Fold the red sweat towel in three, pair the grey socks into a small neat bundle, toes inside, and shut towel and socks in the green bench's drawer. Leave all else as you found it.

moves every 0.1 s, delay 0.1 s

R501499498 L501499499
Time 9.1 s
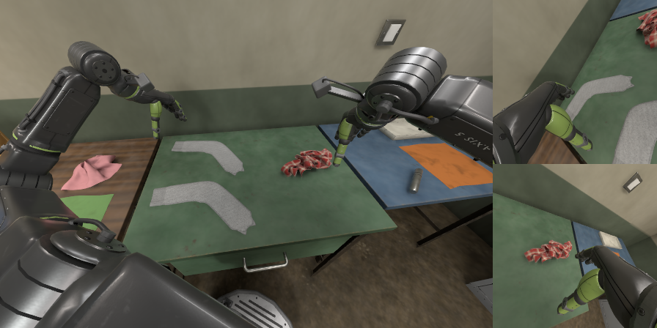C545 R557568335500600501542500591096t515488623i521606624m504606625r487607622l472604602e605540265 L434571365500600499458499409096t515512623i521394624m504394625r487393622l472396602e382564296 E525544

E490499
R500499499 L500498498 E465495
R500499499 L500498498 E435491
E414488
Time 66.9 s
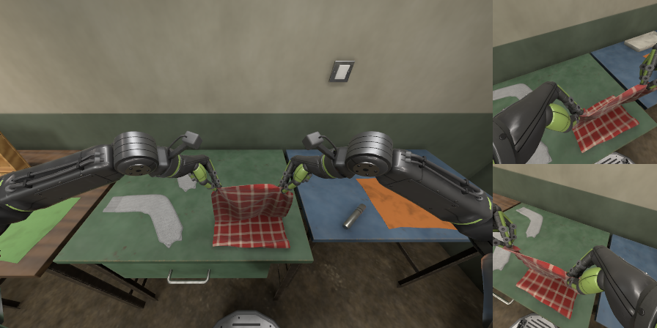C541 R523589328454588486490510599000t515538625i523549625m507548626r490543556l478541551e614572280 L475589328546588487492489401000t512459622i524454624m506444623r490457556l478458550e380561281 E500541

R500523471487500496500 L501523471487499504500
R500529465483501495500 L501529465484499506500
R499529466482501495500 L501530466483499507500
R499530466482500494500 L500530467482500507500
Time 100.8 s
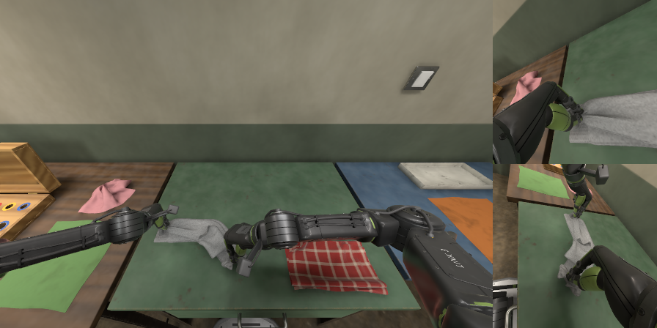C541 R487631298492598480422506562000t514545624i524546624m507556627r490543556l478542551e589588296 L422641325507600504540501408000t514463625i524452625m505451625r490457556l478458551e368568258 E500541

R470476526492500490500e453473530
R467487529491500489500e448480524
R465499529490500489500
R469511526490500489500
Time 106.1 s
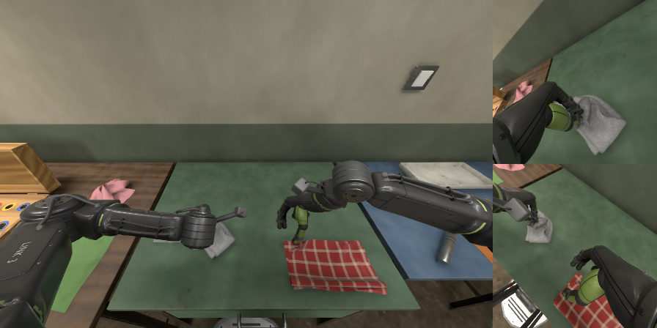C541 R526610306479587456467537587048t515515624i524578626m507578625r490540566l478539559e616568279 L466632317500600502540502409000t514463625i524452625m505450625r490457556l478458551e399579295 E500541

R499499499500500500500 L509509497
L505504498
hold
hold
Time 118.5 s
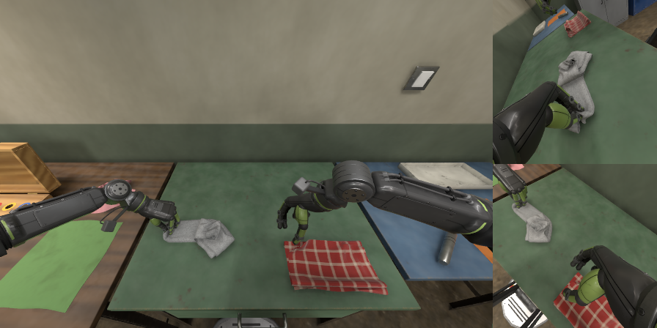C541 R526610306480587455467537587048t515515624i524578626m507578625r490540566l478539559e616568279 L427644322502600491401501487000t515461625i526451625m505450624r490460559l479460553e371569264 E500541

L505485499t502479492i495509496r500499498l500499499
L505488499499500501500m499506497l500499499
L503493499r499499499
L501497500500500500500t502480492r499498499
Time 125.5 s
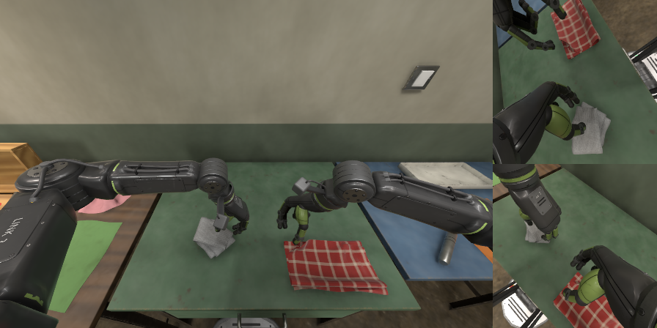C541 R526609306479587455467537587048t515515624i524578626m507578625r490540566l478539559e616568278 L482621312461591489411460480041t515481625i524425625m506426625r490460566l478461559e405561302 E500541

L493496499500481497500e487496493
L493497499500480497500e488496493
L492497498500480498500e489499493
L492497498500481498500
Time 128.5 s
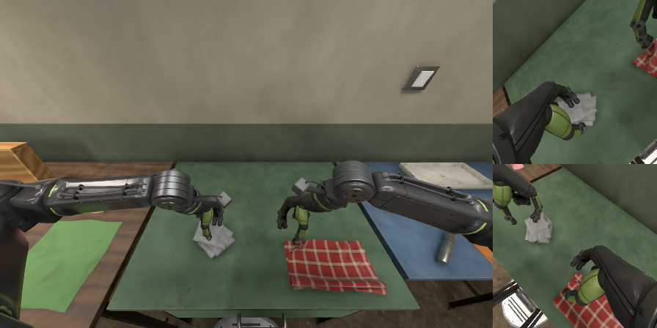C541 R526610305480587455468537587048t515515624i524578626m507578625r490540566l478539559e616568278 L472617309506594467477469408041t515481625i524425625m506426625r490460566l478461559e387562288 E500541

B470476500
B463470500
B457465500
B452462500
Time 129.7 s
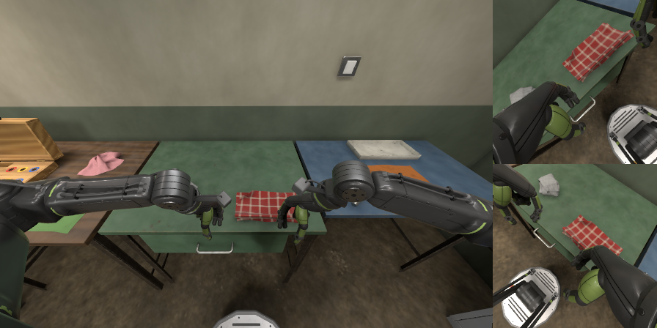C541 R526610306479587456467537587048t515515624i524578626m507578625r490540566l478539559e613568281 L472617310505594467477469408041t515481625i524425625m506426625r490460566l478461559e385563292 E500541

B479483500
L497500502 B487489500
hold
hold
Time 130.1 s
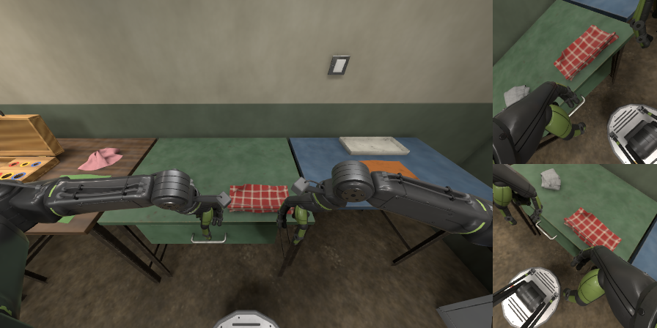C541 R525609306479587456467537587048t515515624i524578626m507578625r490540566l478539559e614568280 L471617310505594467477469408041t515481625i524425625m506426625r490460566l478461559e386563290 E500541

hold
hold
hold
hold
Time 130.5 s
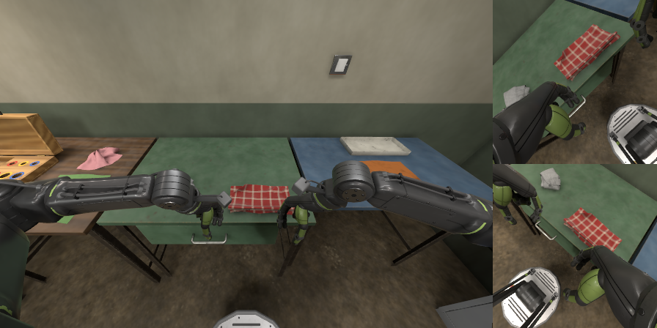C541 R526610306480587455467537587048t515515624i524578626m507578625r490540566l478539559e616568278 L472617309505594467477469408041t515481625i524425625m506426625r490460566l478461559e388562288 E500541

hold
hold
hold
hold
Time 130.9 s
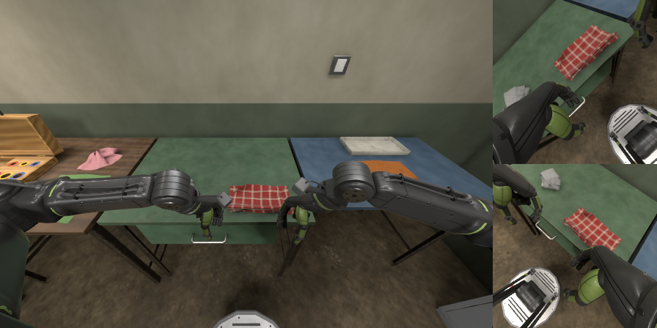C541 R526610306479587456467537587048t515515624i524578626m507578625r490540566l478539559e616568279 L472617310505594467477469408041t515481625i524425625m506426625r490460566l478461559e387562289 E500541

R501501501501502499500t500492500i500508499m500508500 L498503500502499500500t500495500i500505500m500505500
R502504504503504498500t500484500i500516499m500516500 L495509500505498500500
R504508508505506497500 L491518501510497500500t500498500i500501500m500501500
R505512512506508496500 L488524503513496501500t500494499i499503500m500502500r500500499l501500499
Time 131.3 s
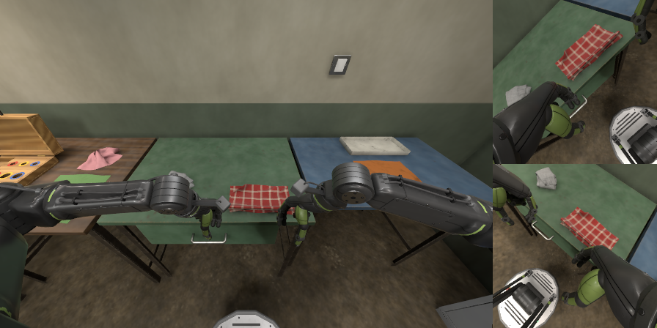C541 R526611307479589459472535589071t515504624i524590625m507590625r490540566l478539559e616568278 L471620310506596472479474406033t515477625i524429625m506430625r490460566l478461559e386564288 E500541

R505514515507510495500 L486529504515494501500t500500499i500501500m501500500r500500501l501500500
R506516516508512494500 L485531504517494501500t500496499i500503499m500503499r500500499
R506515516508511494500 L486531503518494500500t500501501i500501500m500501500r500500501
R505513514508510495500 L486531503518494500500t500501501
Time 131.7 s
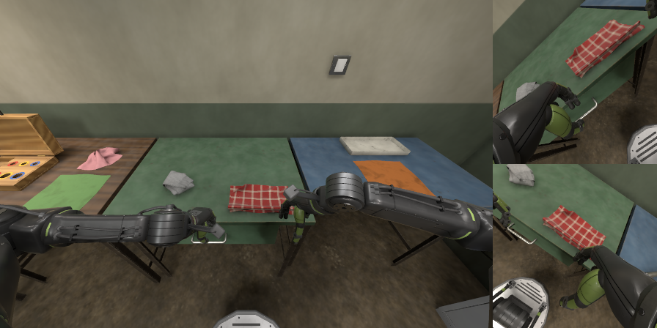C541 R529618315481594471488527596080t515499624i524594625m507594625r490540566l478539559e615570279 L465633313506600495487495401028t515474624i524431625m506431625r490460566l479461559e383572282 E500541

R504510511506508496500 L487528501518495501500i500499500e497524484
R503506506504505498500 L488525500518496501500e498521486
R502503503 L489522498519496501500e499521486
R501501500501501499500 L490520496519497501500
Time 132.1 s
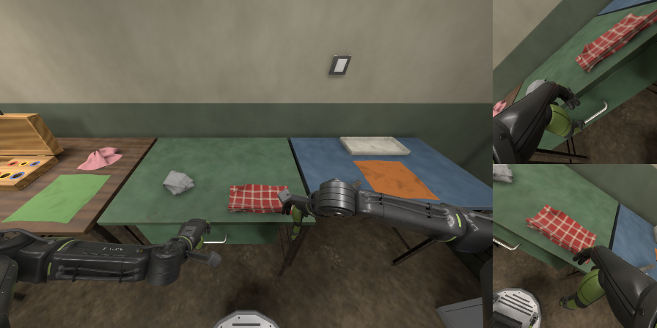C541 R531622319483596480499520598080t515499624i524594625m507594625r490540566l478539559e613573280 L459645314504598520494521402030t515476625i524431625m506431625r490460566l479461559e381582275 E500541

L491519496518497501500
L491519496518497500500
L491518496518497500500
L492516496516498501500
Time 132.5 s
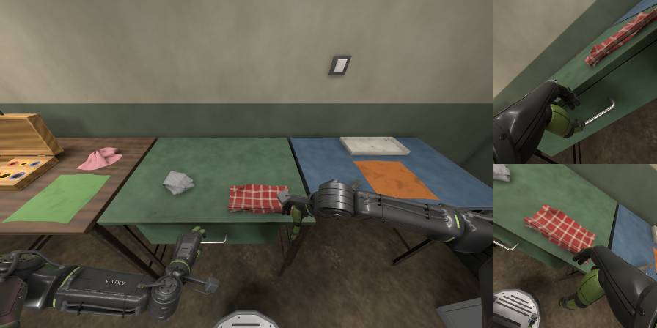C541 R531622320483597481500519598080t515499624i524594625m507594625r490540566l478539559e613573281 L455653314502589545499545411030t515476625i524431625m506431625r490460566l479461559e382591269 E500541

L494512497512498501500
L497507498508498500500
L499503499
L499500499501500500500
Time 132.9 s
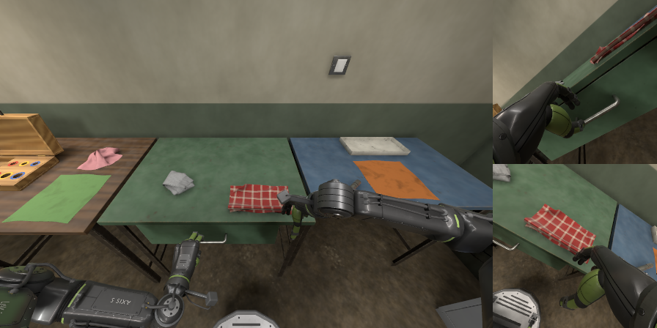C541 R531622320483597481499519598080t515499624i524594625m507594625r490540566l478539559e613573281 L453658313499581559501559419030t515476625i524431625m506431625r490460566l479461559e385598265 E500541

L500499500
hold
hold
L500503502
L500509506e505502506
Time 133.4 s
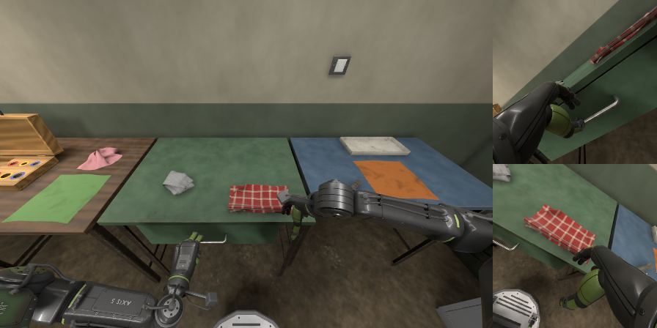C541 R531622320483597481499519598080t515499624i524594625m507594625r490540566l478539559e613573281 L453658313500581559501559419030t515476625i524431625m506431625r490460566l479461559e385598265 E500541

L500516512
L500521516
L500522515
L500519513
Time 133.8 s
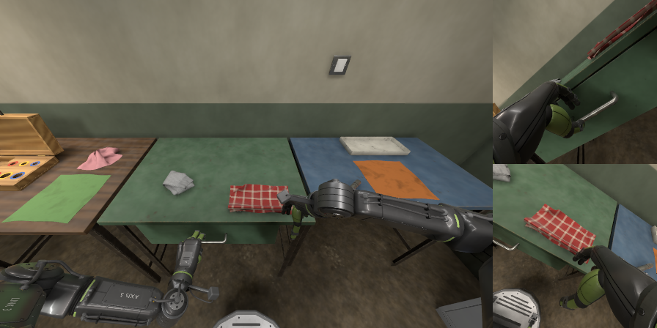C541 R531622320483597481499519598080t515499624i524594625m507594625r490540566l478539559e613573281 L453665318500581559501559419030t515476625i524431625m506431625r490460566l479461559e388600268 E500541

L500516512
L500514511
L500510508
L500506504e505501505
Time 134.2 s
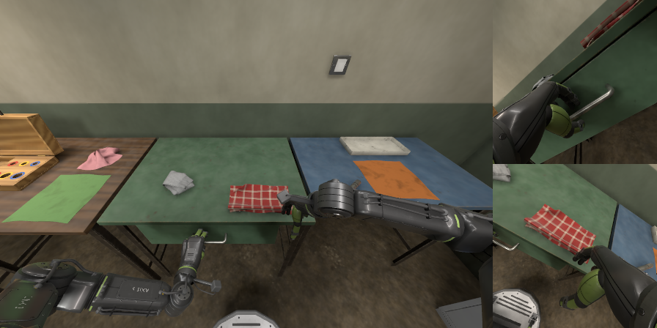C541 R531622320483597481499519598080t515499624i524594625m507594625r490540566l478539559e613573281 L453673324500581559501559419030t515476625i524431625m506431625r490460566l479461559e391603269 E500541

Lm500497501
hold
Lm500496501
L500499502m500495501
Lt500494500i500504501m500502501
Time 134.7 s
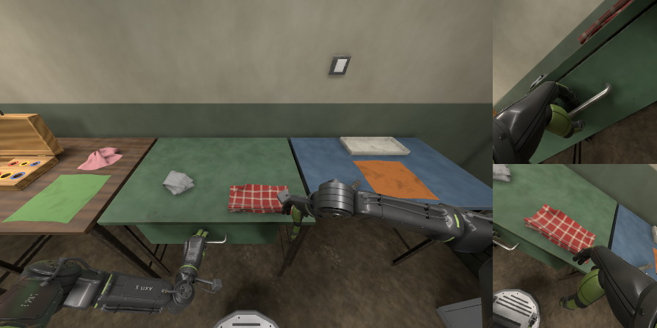C541 R531622320483597481499519598080t515499624i524594625m507594625r490540566l478539559e613573281 L453675325500581559501559419029t515476625i524431625m506434625r490460566l479461559e392604270 E500541

Lm500503501
Lt500494500i500505500m500503501
Lt500495500i500507500m500505500
Lt500495500i500506500m500505500
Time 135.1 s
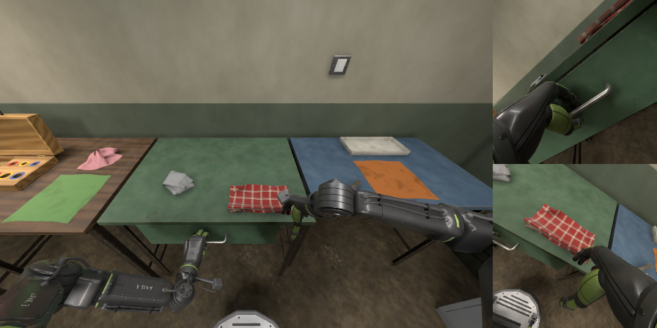C541 R531622320483597481499520598080t515499624i524594625m507594625r490540566l478539559e613573281 L453675325500581559501559419018t515469625i524435626m506438625r490460566l479461559e393604270 E500541

Lt500495500i500506500m500505500
Lt500495500i500507500m500505500
Lt500495500i500507500m500505500
Lt500495500i500507500m500505500
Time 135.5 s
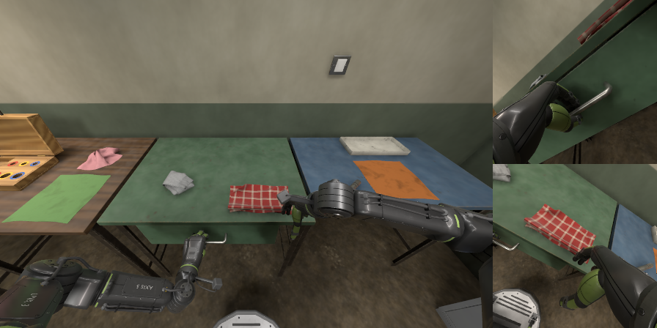C541 R531622320483597481499519598080t515499624i524594625m507594625r490540566l478539559e613573281 L453675325500581559501559419005t515464625i524444626m506444625r490460566l479461559e393603270 E500541

Lt500496498i499503498m500501499
L499499499t501484493i498507496m500505496r500500498l500500499
L499499496t503470486i496513493m499511493r500500497l500500497
L500498492t505463479i496516492m499515491r500500497
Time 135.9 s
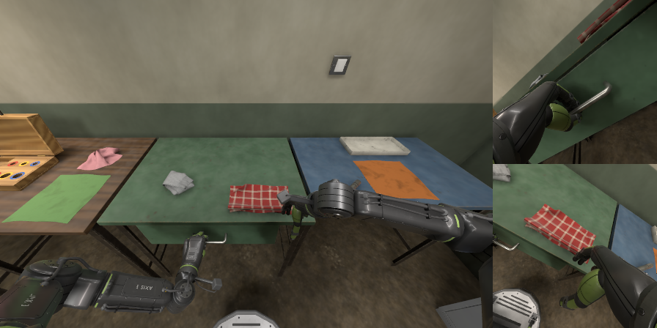C541 R531622320483597481499519598080t515499624i524594625m507594625r490540566l478539559e613573281 L453675325500581558501558419000t516459623i523450624m506450623r490460565l479461559e393604270 E500541

L500497484t505466480r500500497l501500497
L500496475i497518491r500500497
L501496463r500500497l501499498
L501496453t504469481m500513492r500500497l500499498
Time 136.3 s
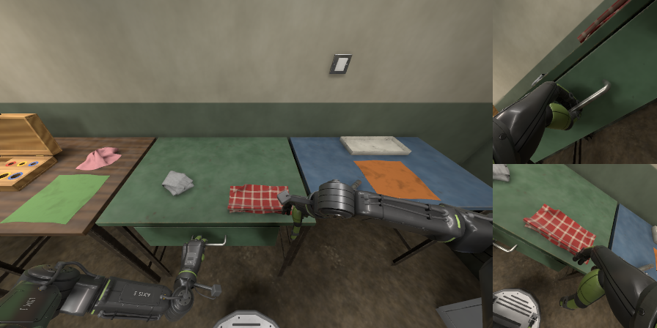C541 R531622319483597480499520598080t515499624i524594625m507594625r490540566l478539559e613573279 L453675319499581559501559419000t516454622i523446625m505451623r490460561l479461555e392604266 E500541

L501496448i496521490l500500498
L501496447r500499497l500500498
L501496447
L501496447
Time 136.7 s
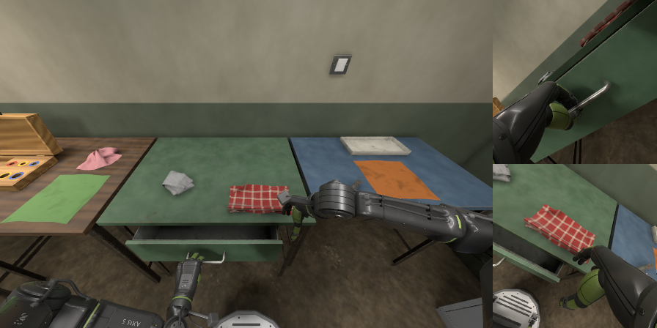C541 R531622319483597481499519598080t515499624i524594625m507594625r490540566l478539559e613573279 L453675302499581559501559419000t517454622i524446625m505451623r490459558l479460553e391607260 E500541

L501496447r500499499l500499499
L501496446
L501496446
L501496446r499499499l500499499
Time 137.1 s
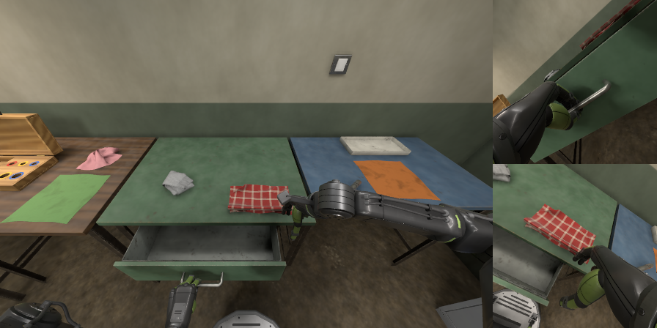C541 R531622319483597481499520598080t515499624i524594625m507594625r490540566l478539559e613573279 L453675284499581559502559419000t517454622i524446625m505451623r490458557l478459552e390611251 E500541

L501496448
L501497451
L501497458
L501496464
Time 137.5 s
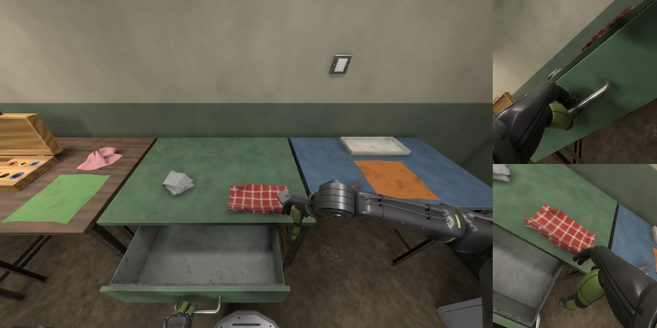C541 R531622319483597481499520598080t515499624i524594625m507594625r490540566l478539559e613573280 L453675268499581559502559419000t517454622i524446625m505451623r490458556l478458551e391614243 E500541

L501496472
L501497479
L501497485
hold
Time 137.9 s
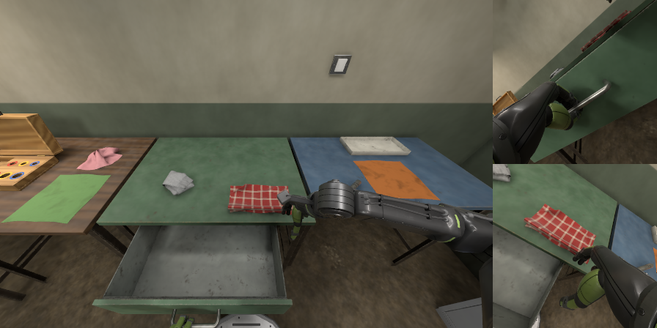C541 R531622319483597481499520598080t515499624i524594625m507594625r490540566l478539559e613573280 L453675261499581559502559419000t517454622i524446625m505451623r489458556l478458551e392615239 E500541

hold
hold
L500499499500500500500
hold
hold
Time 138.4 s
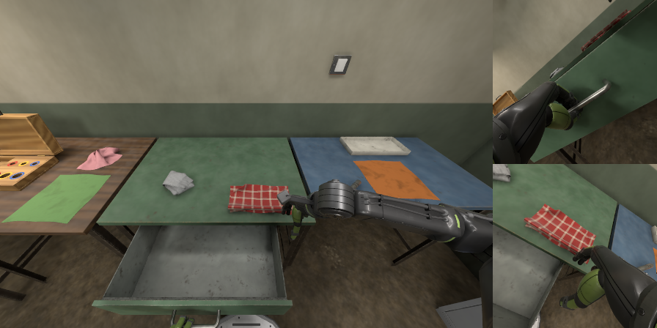C541 R531622319483597481499519598080t515499624i524594625m507594625r490540566l478539559e613573280 L453676262499581559502559419000t517454622i524447625m505453621r489458556l478458551e392615239 E500541

hold
L500499500500500500500
hold
Lt504470482r500499499
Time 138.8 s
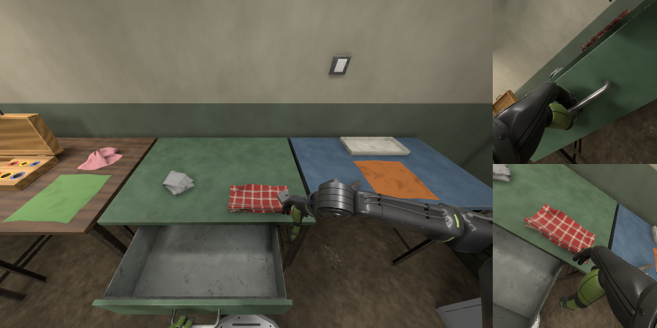C541 R531622320483597481499519598080t515499624i524594625m507594625r490540566l478539559e613573281 L453676263499581559502559419000t516453621i524448625m505455621r489458556l478458551e392616240 E500541

Lt504471482i495519491m499509495
Lt502479488i496513494m500506496
Lt500495497i500503499m499501499r500501500
Lt500503499i502498500m499498500
Lt500505500i502496501m500496501
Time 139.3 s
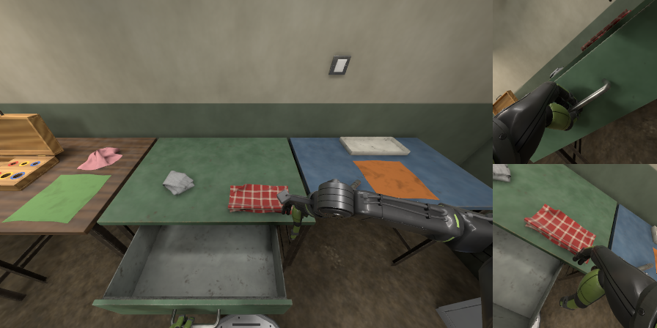C541 R531622320483597481499519598080t515499624i524594625m507594625r490540566l478539559e613573281 L453676263499581559502559419000t516454621i524446625m504455621r490458556l478458551e392616240 E500541

Lt499507500i501493500m500493501r500500501l500500501
Lt498519502i500484500m500481503r500500503l500501501
Lt498518503m501483503r500501503l501502505
Lt499514502i499491500m502485503r500502506l501503505
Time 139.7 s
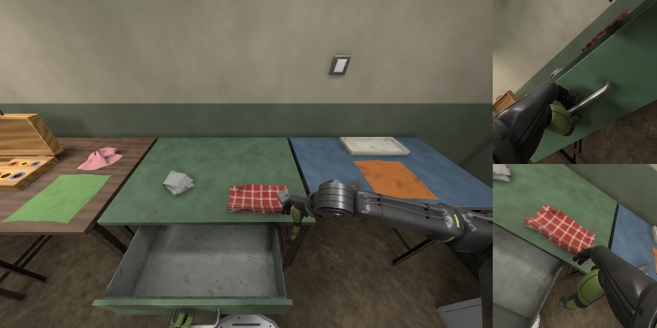C541 R531622320483597481499519598080t515499624i524594625m507594625r490540566l478539559e613573281 L453676263499580559502559420015t515467622i525434626m504441623r490458558l478459552e392615240 E500541

Lr500500504l501501505
Lm501496501r500500503l500500504
Lm501497501r500500502
Lt500500501m501497501r500500502
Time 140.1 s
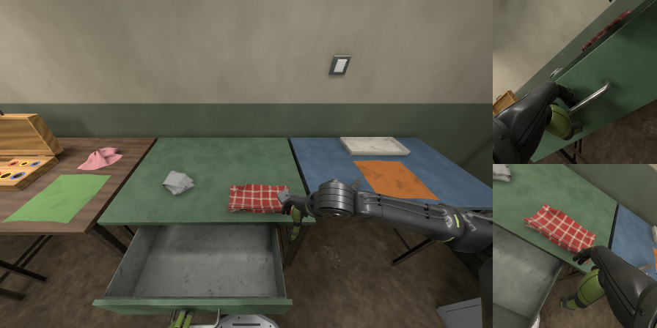C541 R531622320483597481499519598080t515499624i524594625m507594625r490540566l478539559e613573281 L453676262499581559502559419031t515477624i524429626m506432625r490459563l478461558e392615240 E500541

Lm501496501r500500502l501500501
Lr500500502
Lm500496500
Lm500496500
L500498498
L501491489499502501500m500495501e495497490
L501484480e492495481
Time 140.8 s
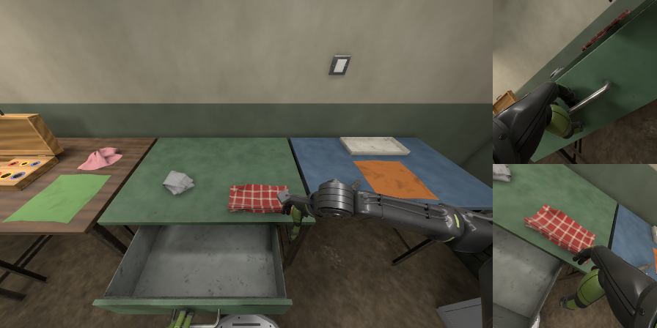C541 R531622320483597481499519598080t515499624i524594625m507594625r490540566l478539559e613573281 L453675262499580559502559420032t515477625i524429626m506430625r490459566l479461559e392616240 E500541

L501477478500501500500i499501500m500501500e490492475
L500471482m500503500e488489473
L500462492502500500500e484484474
L500457501504501500500e484482482
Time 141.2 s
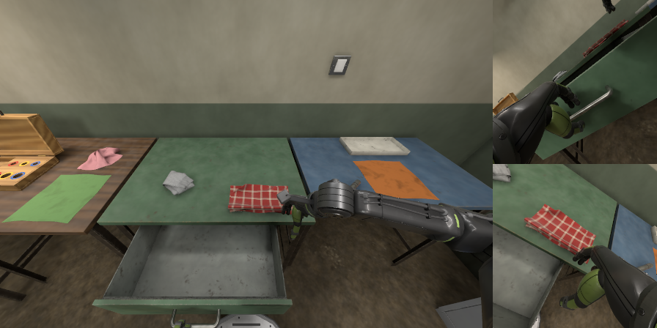C541 R531622320483597481499519598080t515499624i524594625m507594625r490540566l478539559e613573281 L453666254499581559500559419033t515477625i524430626m507428625r490459566l479461559e388612230 E500541

L500460505504501500500
L500469505
L500483503
L501494501501500500500
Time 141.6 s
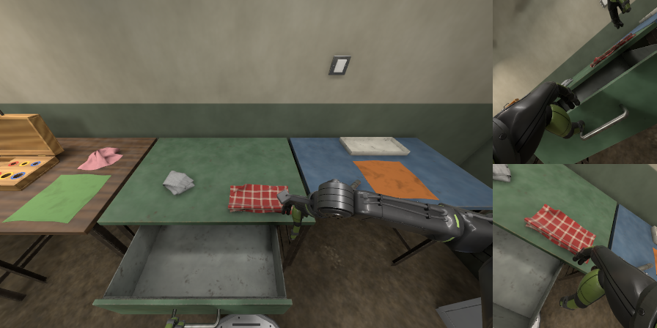C541 R531622320483597481499519598080t515499624i524594625m507594625r490540566l478539559e613573281 L453650256499579562500562421032t515477625i523430626m506430626r490459566l479461559e382606225 E500541

hold
L500500500
hold
hold
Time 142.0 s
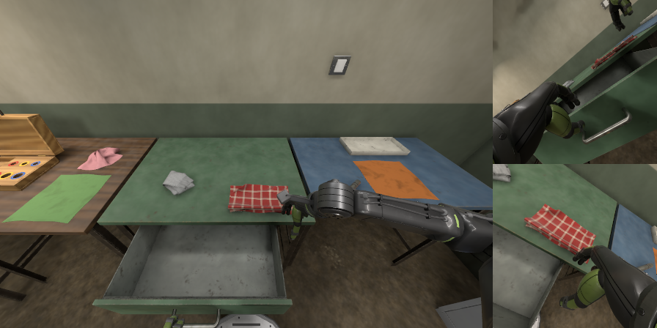C541 R531622320483597481499519598080t515499624i524594625m507594625r490540566l478539559e613573281 L453649256499578563500563422032t515477625i523430626m506430626r490459566l479461559e382606225 E500541

hold
L500500501
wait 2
L500499501i500499500
L501497507500501499500t500512500i500487500m500488500
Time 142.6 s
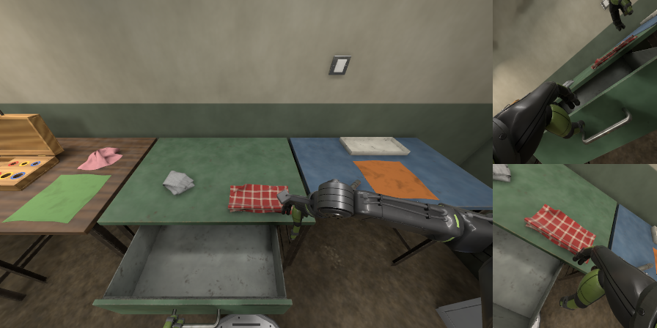C541 R531622320483597481499519598080t515499624i524594625m507594625r490540566l478539559e613573281 L453649256499578563500563422032t515477625i523430626m506430626r490459566l479461559e382606225 E500541

L502494517499501499500t500524500i500476500m500476500
L502490532497501498500
L503487544496501497500
L503485551496502496500e491488526
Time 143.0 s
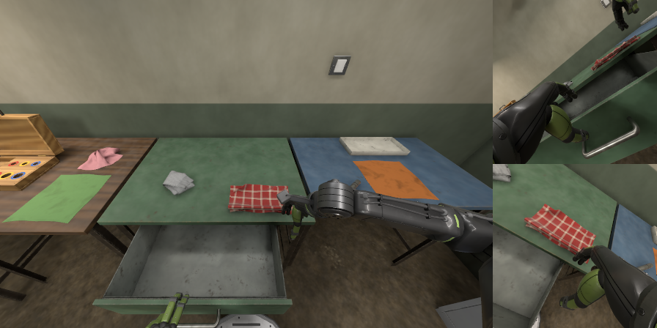C541 R531622320483597481499519598080t515499624i524594625m507594625r490540566l478539559e613573281 L454646266502580560500560420076t514498625i523407626m507407626r490459566l479461559e380604229 E500541

R500500501 L505484553497502496500e493489529
R501502504504500500500 L509485554497502497500
R503505506508500500500 L515488552497502497500
R505509509513500500500 L522492550497502497500
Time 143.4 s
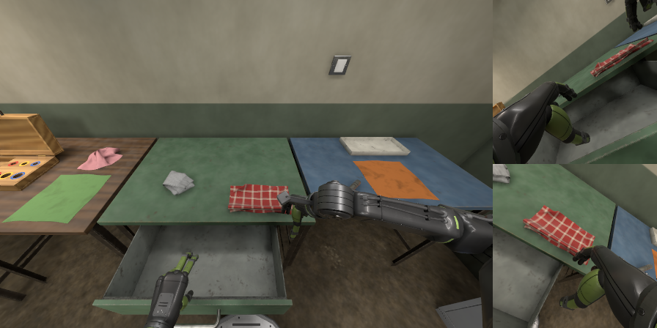C541 R531623321483597484499516599080t515499624i524594625m507594625r490540566l478539559e613574281 L457641289508582556500556417080t514501625i523406626m507406626r490459566l479461559e378600240 E500541

R506512513517500501500 L527495549497501498500e519515534
R506514514519500501500 L529497548497501498500e524515537
R506514515520500500500 L530497547497501498500e525513536
R506514515520500500500 L529497547497501498500e526510534
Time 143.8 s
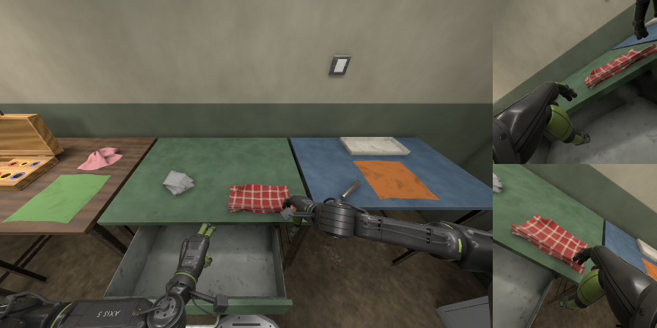C541 R533629328483598508499491600080t515499624i524594625m507594625r490540566l478539559e615578275 L468639310512585552501552415080t514501625i523406626m507406626r490459566l479461559e385605254 E500541

R506514515520500500500 L529497547497501498500e527507534
R506514515519500500500 L528497545497501498500e526504532
R505513514518500500500 L526497542498501498500e525502529
R504509510514500501500 L519498531499501498500e519500521
